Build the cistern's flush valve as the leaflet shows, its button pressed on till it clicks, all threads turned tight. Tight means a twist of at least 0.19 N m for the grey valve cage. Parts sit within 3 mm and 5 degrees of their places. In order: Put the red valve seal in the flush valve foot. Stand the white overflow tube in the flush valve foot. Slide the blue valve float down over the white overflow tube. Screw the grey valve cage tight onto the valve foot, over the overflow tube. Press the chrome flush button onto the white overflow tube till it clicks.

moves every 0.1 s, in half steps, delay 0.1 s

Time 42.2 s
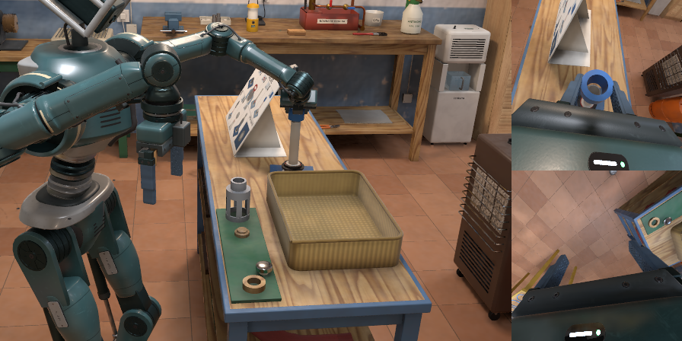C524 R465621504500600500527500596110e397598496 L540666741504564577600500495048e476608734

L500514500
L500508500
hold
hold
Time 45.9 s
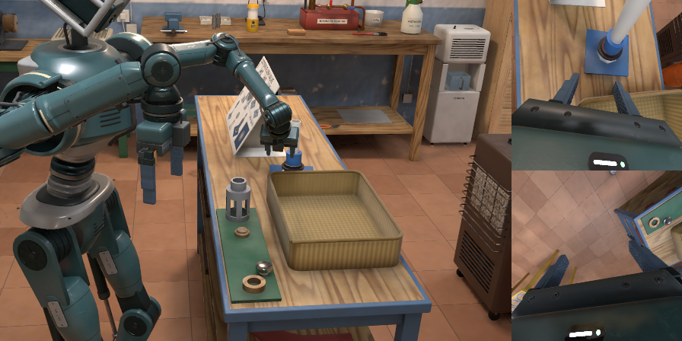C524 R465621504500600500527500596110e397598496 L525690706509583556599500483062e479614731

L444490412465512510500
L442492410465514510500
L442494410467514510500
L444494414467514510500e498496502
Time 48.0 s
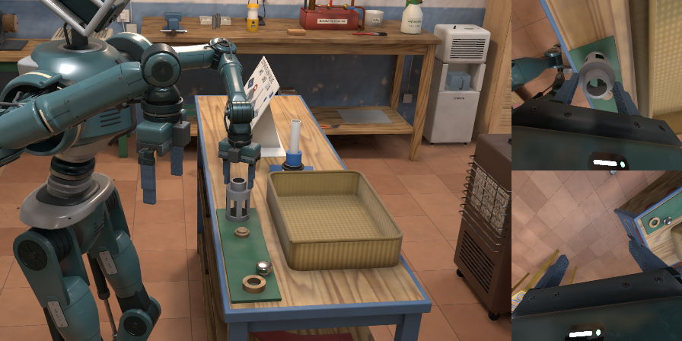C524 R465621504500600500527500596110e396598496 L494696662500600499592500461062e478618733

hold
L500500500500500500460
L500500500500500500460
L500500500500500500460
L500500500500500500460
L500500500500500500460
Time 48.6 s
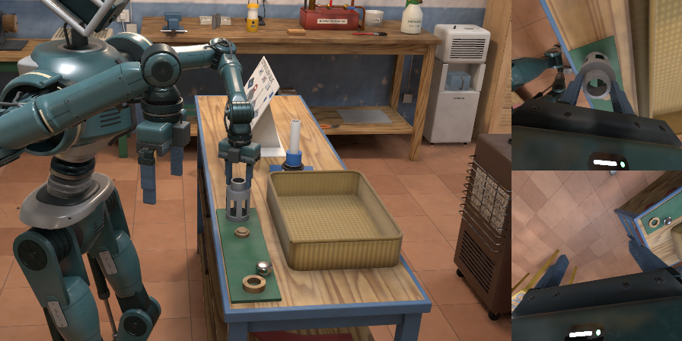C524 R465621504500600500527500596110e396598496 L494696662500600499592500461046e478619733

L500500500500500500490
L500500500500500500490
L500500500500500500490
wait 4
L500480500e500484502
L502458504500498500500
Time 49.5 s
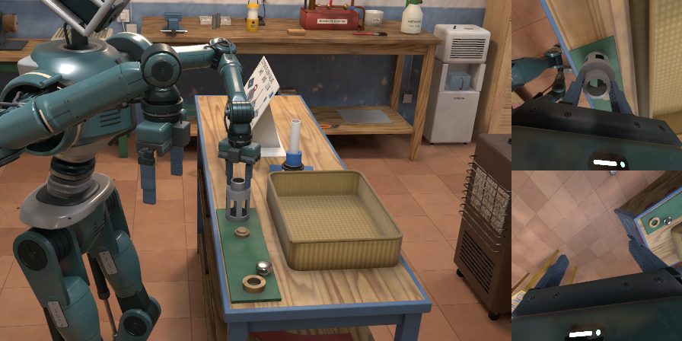C524 R465621504500600500527500596110e396598496 L494695662499600499592500461045e478619733

L512436517500490500500
L522422534500478500500
L529418547500470500500
L532422553500466500500
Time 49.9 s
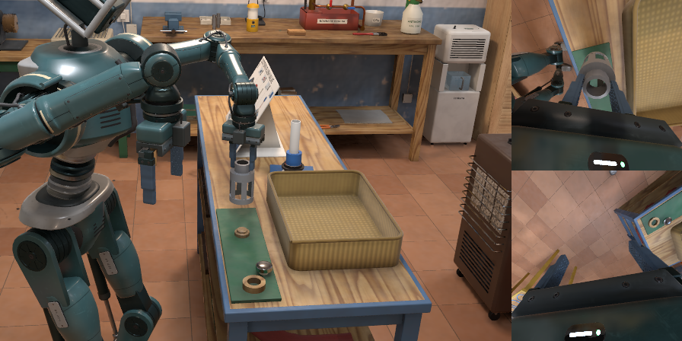C524 R465621504500600500527500596110e397598496 L498681667500600498596500471045e474614737

L537430558502468500500
L539438562502470500500
L537452558500468500500
L532464553500468500500
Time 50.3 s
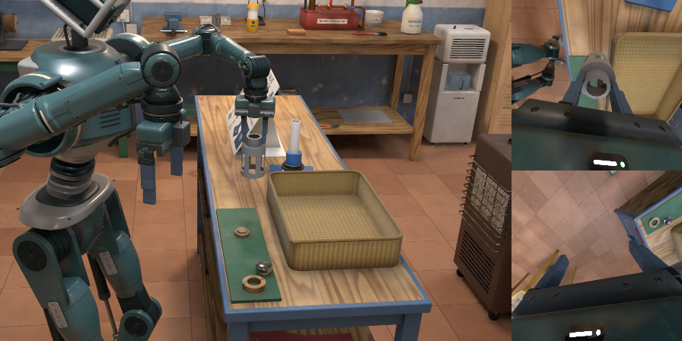C524 R465621504500600500527500596110e397598496 L506667679500600499600500495045e467611743

L532470551502466500500
L534470555502464500500
L537468558500464500500
L537466558500464500500e487488508
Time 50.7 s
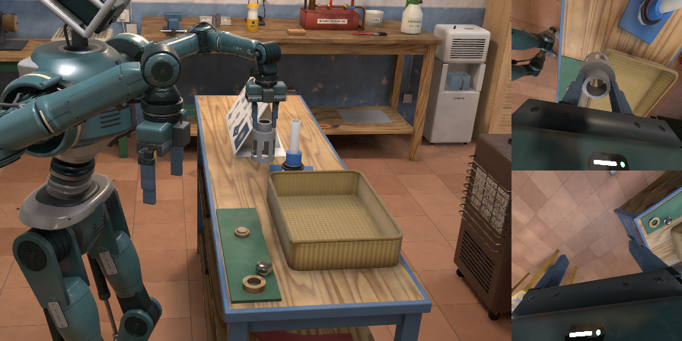C524 R465621504500600500527500596110e397598496 L513660691500600499598500520045e463610746

L537466558502464500500
L537464560502462500500
L539466562500462500500
L539464560500464500500
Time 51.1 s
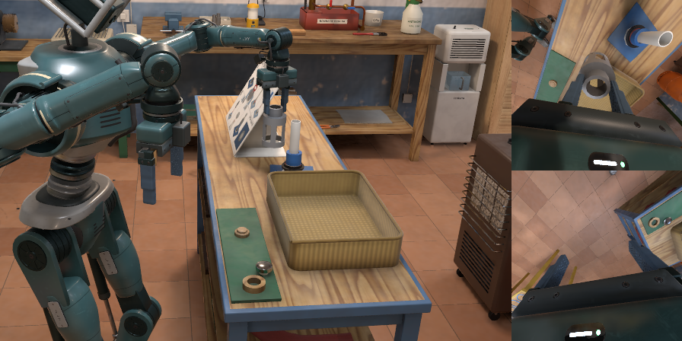C524 R465621504500600500527500596110e397598496 L521653704500600499589500546045e461609747

L537466560502464500500
L537466558502464500500
L536468556502466500500
L534468553502468500500
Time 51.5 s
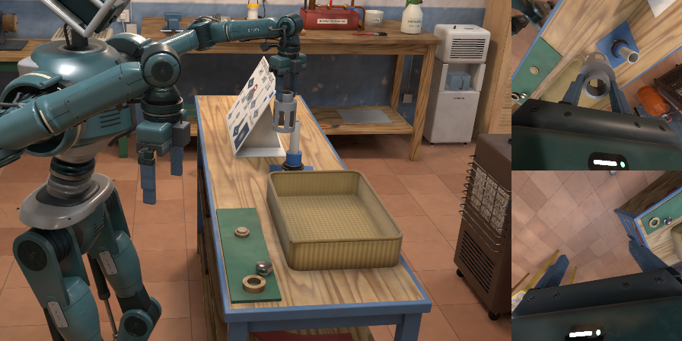C524 R465621504500600500527500596110e397598496 L529645716500600500573501568045e462607746

L525476540502476500500
L515484526500484500500
L508492513500492498500
hold
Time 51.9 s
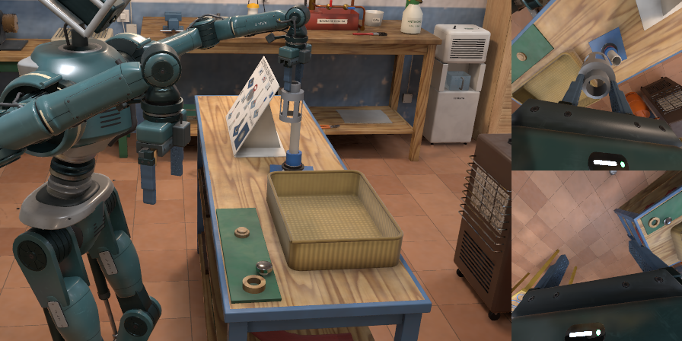C524 R465621504500600500527500596110e397598496 L534641724500600500561500579045e465605744

hold
hold
L506504513
L512510531
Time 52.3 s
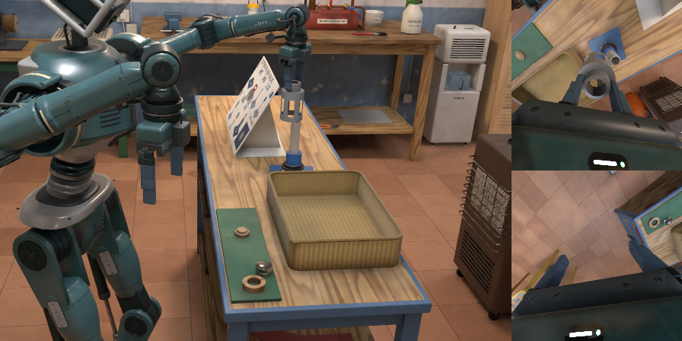C524 R465621504500600500527500596110e397598496 L534641724500600500561500579045e464605744

L517516548
L523524558
L520544550
L512564535
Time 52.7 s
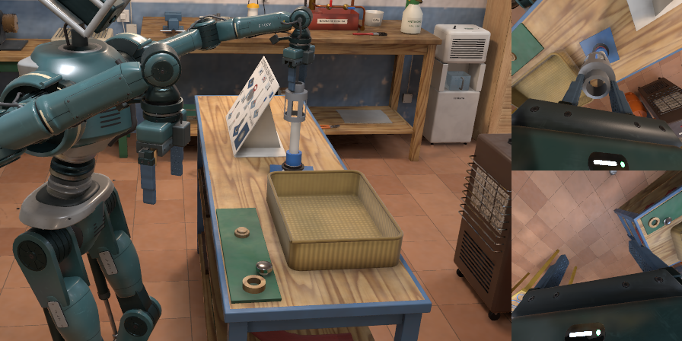C524 R465621504500600500527500596110e397598496 L538645735500600500561500579045e465606743

L504574518
L501574506
L502562500
L500548498
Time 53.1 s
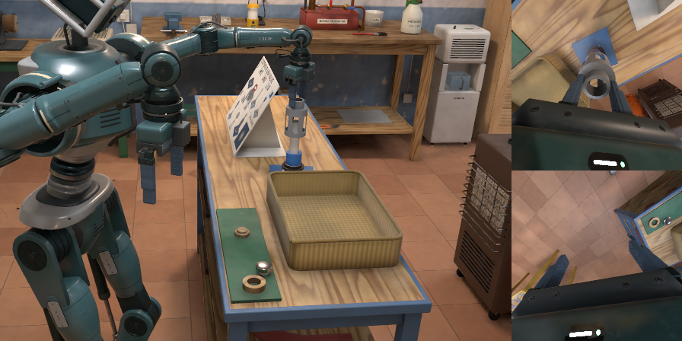C524 R465621504500600500527500596110e397598496 L539661738500600500561500579045e465610744

L500538498e498500500
L500528500
L500514500
hold
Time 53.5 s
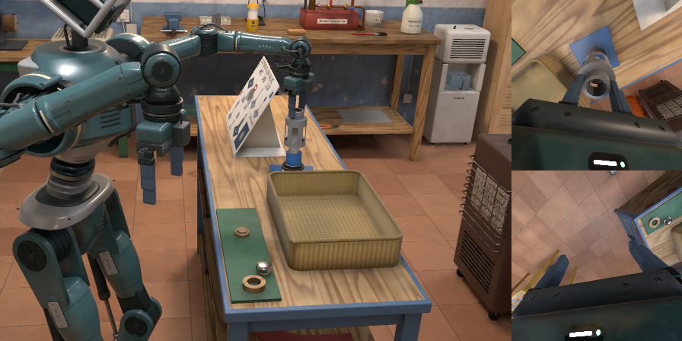C524 R465621504500600500527500596110e397598496 L540668738500600500561500579045e465611745

hold
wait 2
L500504500
L502510498
L502514498
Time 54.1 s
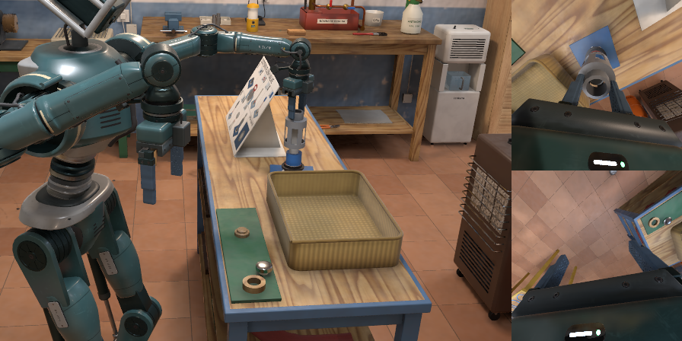C524 R465621504500600500527500596110e397598496 L539669738500600500561500579045e465611745

L500512500
hold
L500510502
hold
hold
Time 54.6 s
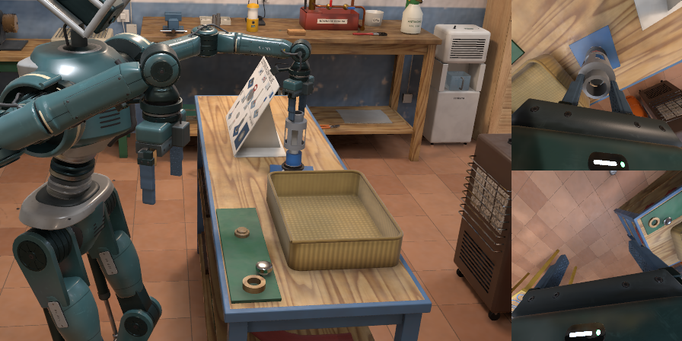C524 R465621504500600500527500596110e397598496 L540670738500600500561500579045e465612744

L500506502
L500500502
L500494500
L500490500
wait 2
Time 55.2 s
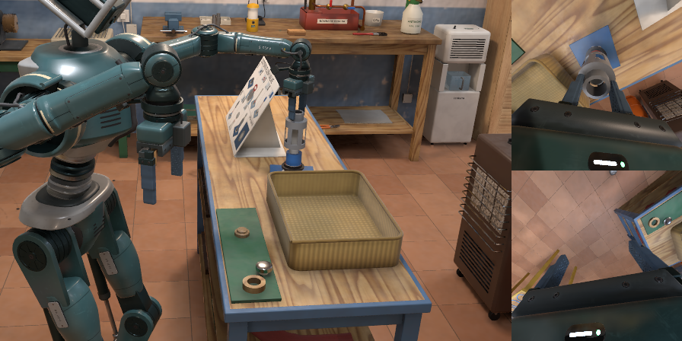C524 R465621504500600500527500596110e397598496 L540669738500600500561500579045e465612745

hold
L500504500
L498510500
L498512500
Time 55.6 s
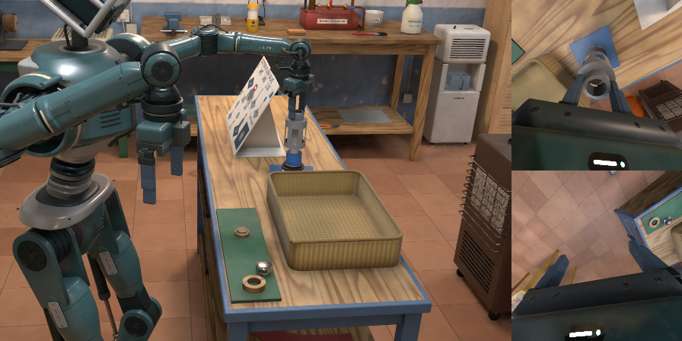C524 R465621504500600500527500596110e397598496 L540669738500600500561500579045e465612744

L498512500
hold
L500502500
hold
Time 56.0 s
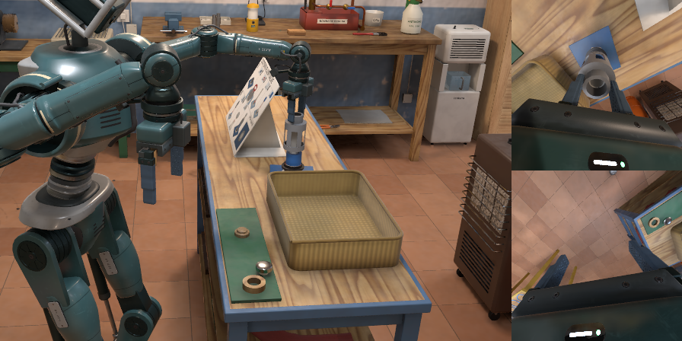C524 R465621504500600500527500596110e397598496 L539671738500600500561500579045e465612745

hold
L500518500
L500536500
L500550500
L502552500
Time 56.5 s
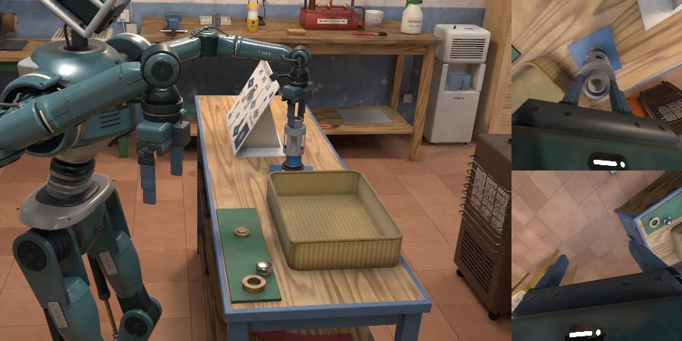C524 R465621504500600500527500596110e397598496 L539676738500600500561500579045e465613745

L500544500
L500532500
L500524500
L500520500500508500500
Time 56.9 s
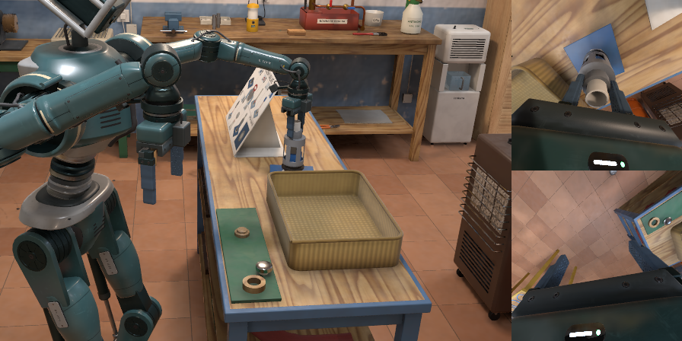C524 R465621504500600500527500596110e397598496 L539685738500600500561500579045e466615744

L500514500498544500500
L500514500498584500500
L500514500498606500500
L500512500500608502500
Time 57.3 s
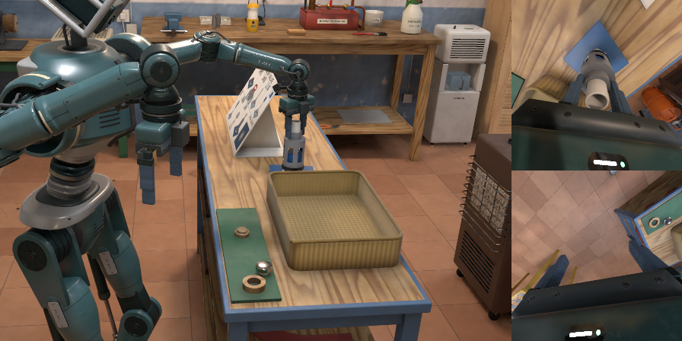C524 R464621504501600500527500596110e397598496 L539685738501600500587500549045e466616744

L500512500500610502500
L500512500500610502500e504498500
L498512500500610502500
L498512500500610502500
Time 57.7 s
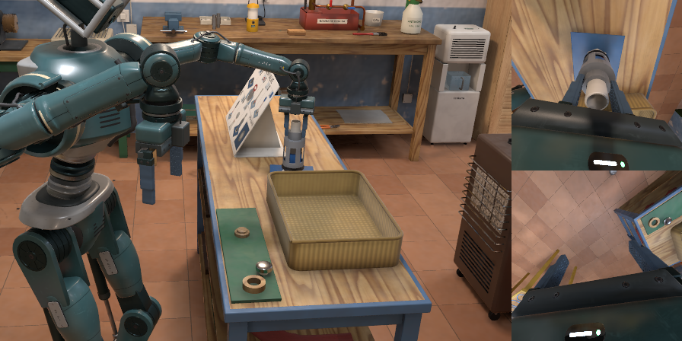C524 R465621504501600500527500596110e397598496 L540685738501600499596499472045e466616744

L498512500502610504500
L498512500502610504500
L498512500502610504500
L498510500502610504500
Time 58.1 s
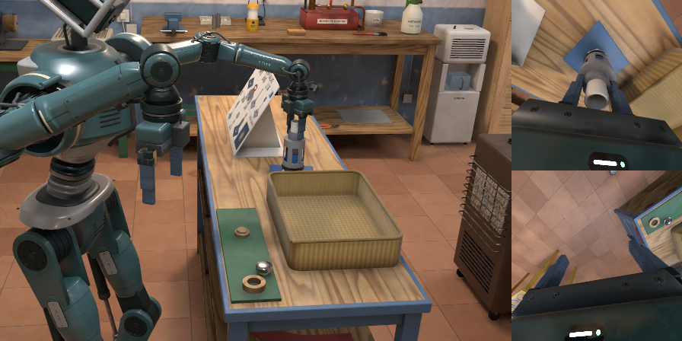C524 R465621504500600500527500596110e397598496 L540686738501600499548499412045e466617744

L496510500502610504500
L496510502502610502500e504496502
L496510502502610502500
L496510502502608502500
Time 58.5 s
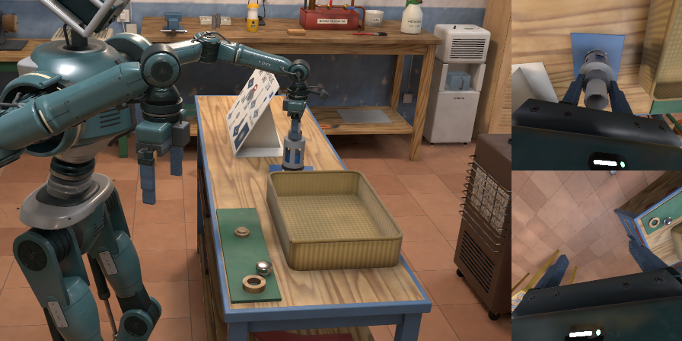C524 R465621504500600500527500596110e397598496 L540686738501600499471499404045e466617744

L498510502502608502500
L498510502504610502500
L498510504504610502500
L498508504502610502500
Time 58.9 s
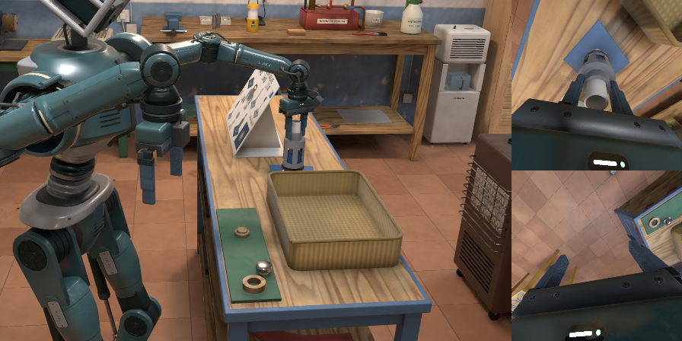C524 R465621504500600500527500596110e397598496 L540686737501600499412501453045e466617744

L498508504502610502500
L498508504502610502500
L498508504502608502500e502498500
L500508504502608502500e502498498
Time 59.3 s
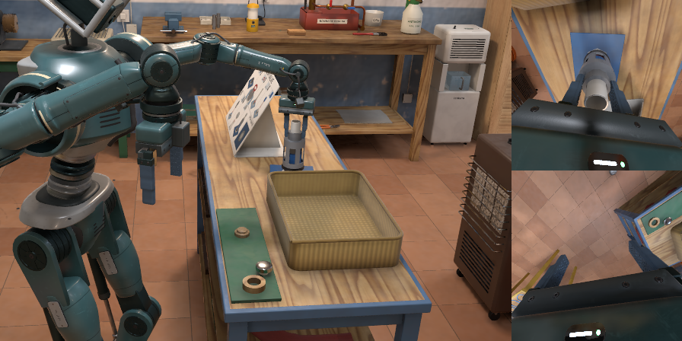C524 R465621504500600500527500596110e397598496 L539686737501600499405501531045e466617744

L500508504502608502500e500496500
L500508504502610500500
L500508504502610500500
L500506502502604500500
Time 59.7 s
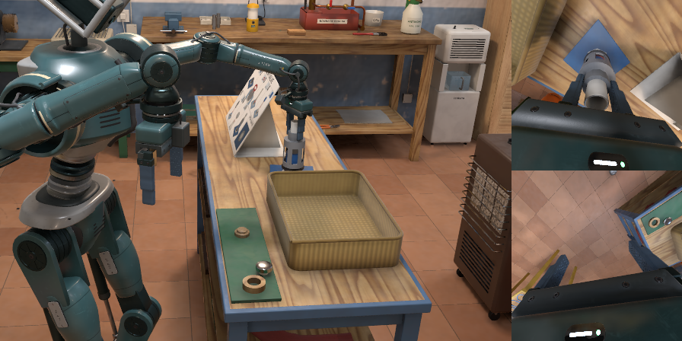C524 R465621504500600500527500596110e397598496 L539686737501600499455502589045e466617744

L500506502502566500500
hold
hold
hold
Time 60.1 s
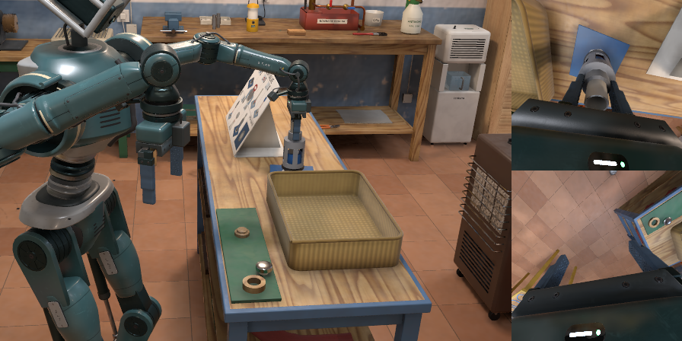C524 R465621504500600500527500596110e397598496 L539686738501600499491501600045e465617744

L500504502502502500512
L500500500502494500500
L500498500502456500500
L500496500502418500500
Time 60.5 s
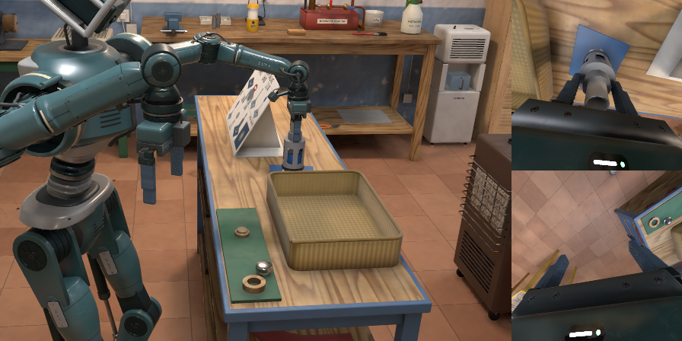C524 R465621504500600500527500596110e397598496 L539686737501600499486501599057e465617744

L498500502500398500500
L500500500500394498500
L500500500500392498500
L500500500500392500500e502494500
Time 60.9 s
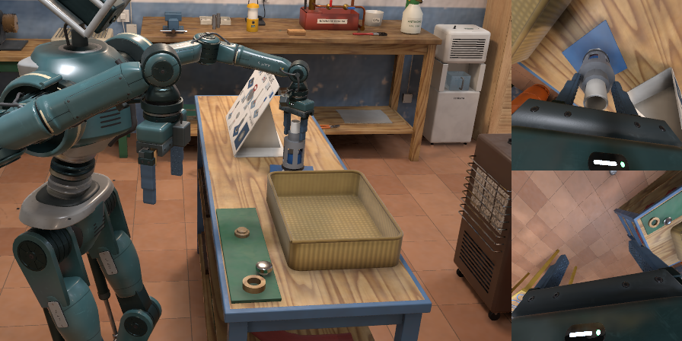C524 R465621504500600500527500596110e397598496 L539686738501600500424501564057e465617744

L500500500500392500500
L502498500500392498500
L500500500500394498500
L498500500500392500500
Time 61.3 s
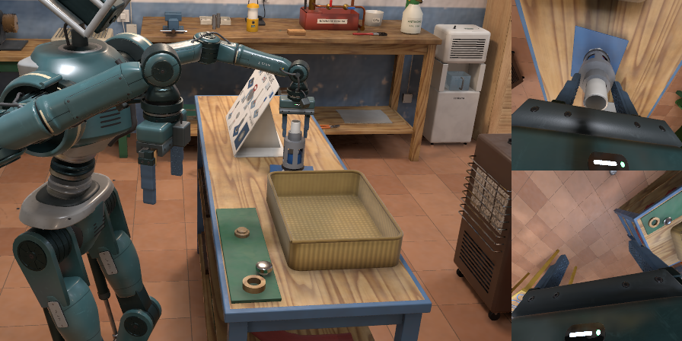C524 R465621504500600500527500596110e397598496 L539686738501600500400501491057e466617744

L498500500500392500500
L500500500502394500500
L500502500502394500500e504492500
L500500500500392498500
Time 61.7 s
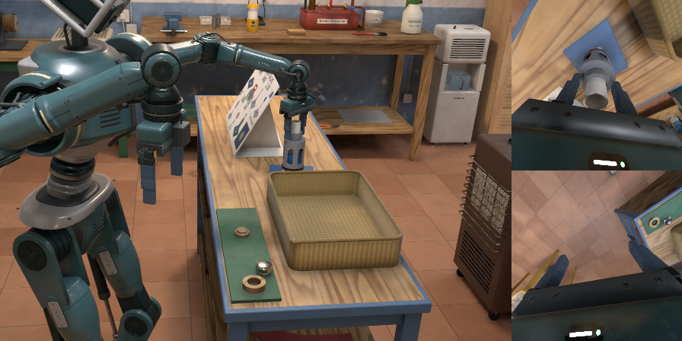C524 R465621504500600500527500596110e397598496 L539686738500600501436500423057e466617744

L500500500500394498500
L500500500500392498500
L502500500500394500500
L500500500500392500500
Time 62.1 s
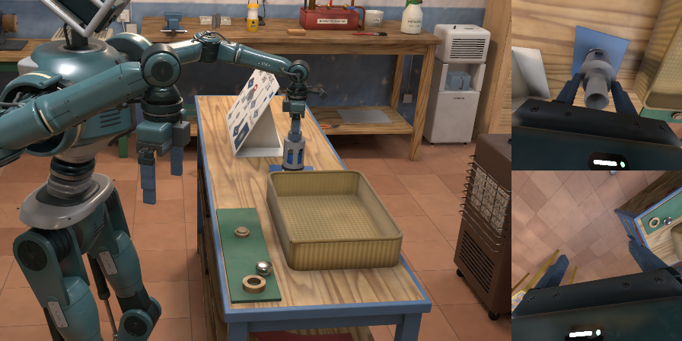C524 R465621504500600500527500596110e397598496 L539686738500600500510500400057e466616744

L500500500500394500500
L500500500502394498500
L500500500502394498500
L500500500500392500500e502494500
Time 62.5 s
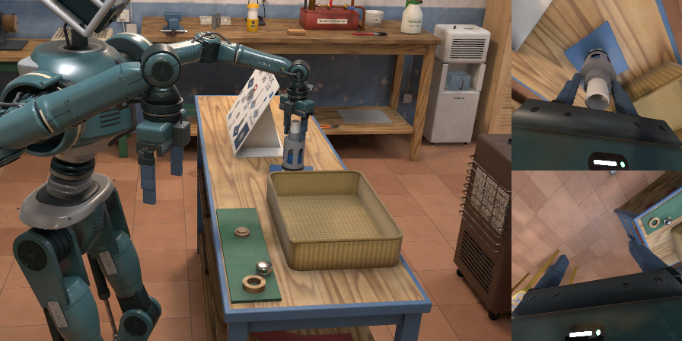C524 R465621504500600500527500596110e397598496 L539686738500600500577500436057e466617744

L500500500500392500500
L500500500500400498500
L500502498500438500500
L500500500500476500500
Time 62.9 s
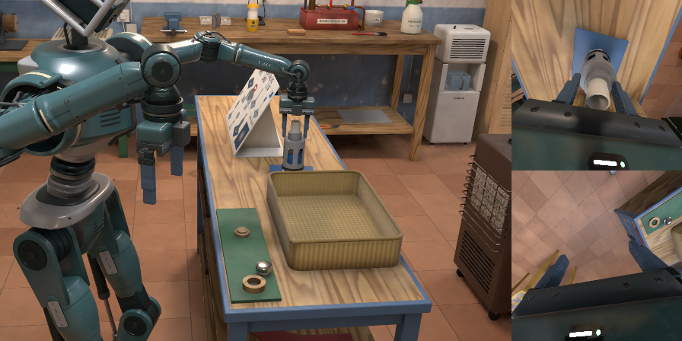C524 R465621504500600500527500596110e396598496 L539686738500600500600500504057e466616744

hold
hold
L500500500500500500460
L500500500500500500460
L500500500500500500460
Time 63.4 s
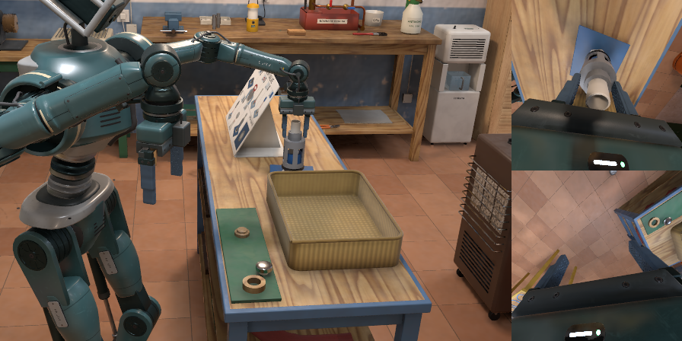C524 R465621504500600500527500596110e396598496 L539686738500600500600500508056e466616744

L500500500500500500460
L498500500500500500490
L498500500500500500490
L498500500500500500490
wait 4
L498506500
L498512500500508500500
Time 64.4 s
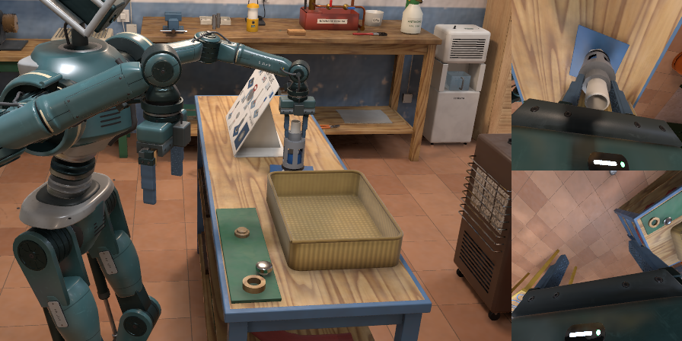C524 R465621504500600500527500596110e396598496 L539686738501600500600499508045e466616744

L498514500500546502500
L498514500500588502500
L496514500500610502500
L496514500500614502500
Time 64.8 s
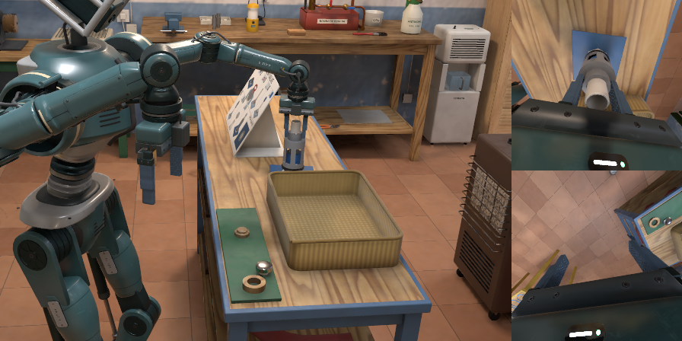C524 R465621504501600500527500596110e396598496 L539686738501600500597499477045e466617744

L496514500500612502500
L496514500500614502500e502498500
L498514500502614502500
L498512500502614502500
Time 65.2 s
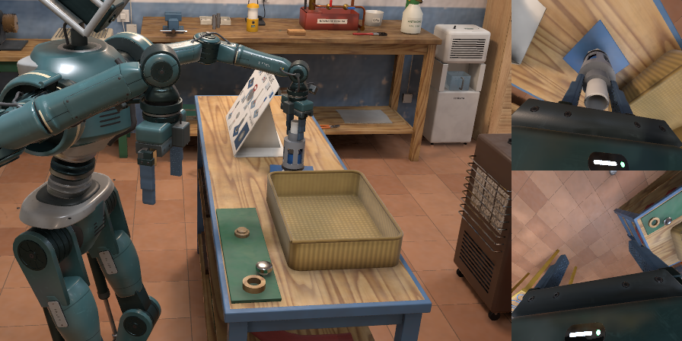C524 R465621504500600500527500596110e396598496 L540686738501600499550499413045e466617744

L496512500502612502500
L496512500502614502500
L498512500502612502500
L498512500502614502500
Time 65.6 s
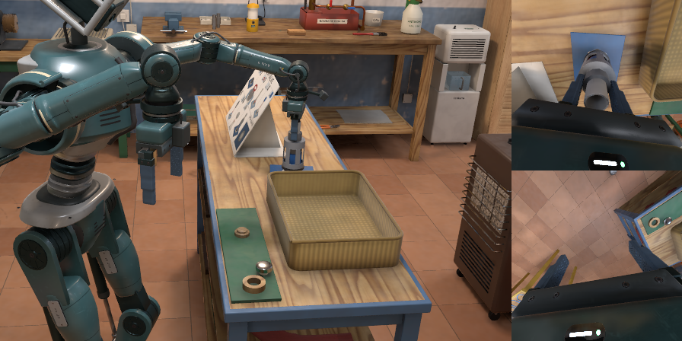C524 R465621504500600500527500596110e396597496 L540686738502600499471500404045e465617744

L498512500502614502500
L498512500504614502500
L498510500504614502500e502498500
L498510500502614502500e500496500
